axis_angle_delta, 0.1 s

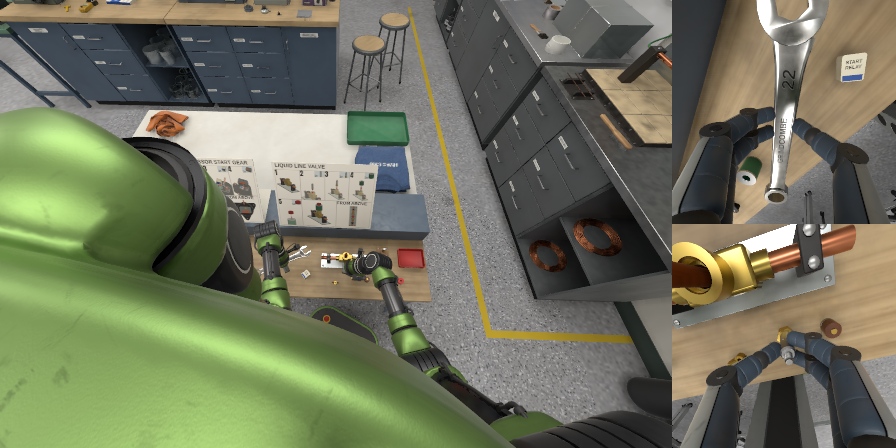R 338 79 836, 0 0 -100, 29 -96 0, 5, tips 0 -10 144, 12 12 146, -12 11 146. L 240 371 874, 8 14 -99, -58 -80 -16, 16, tips 0 17 145, 12 -17 146, -12 -17 146. Base. Head 29 63. Camera 88 32 1818, 40 22 -89, 48 -88 0

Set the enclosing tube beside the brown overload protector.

right position: 0.0 0.0 -0.3; rotation: 0.34 -0.94 -0.03 0.1; gripper: 0.0; thumb: 0.0 1.1 -0.5; index: 0.0 -1.1 -0.5; middle: 0.0 -0.9 -0.4
left position: 0.0 0.0 0.1; gripper: 0.2; thumb: 0.0 -2.7 -1.4; index: 0.0 2.3 -1.0; middle: 0.0 2.5 -1.2
base: 0.0 0.0 0.0
